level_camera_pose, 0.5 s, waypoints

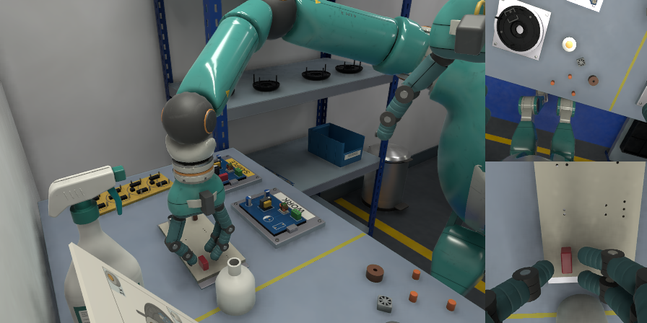R -79 393 458, 0 100 0, 84 0 53, 20, tips 0 -19 146, 12 18 146, -12 17 147. L 219 154 338, 0 100 0, -73 0 68, 126, tips 0 75 145, 12 -74 147, -12 -74 147. Camera 435, -1 44 90, 100 3 0
R480598364500600500584500553020t500500500i500500500m500500500 L555538335500600500427500568126t500500500i500500500m500500500

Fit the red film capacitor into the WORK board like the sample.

R480601365500600500585500553014t500502500i500498500m500498499
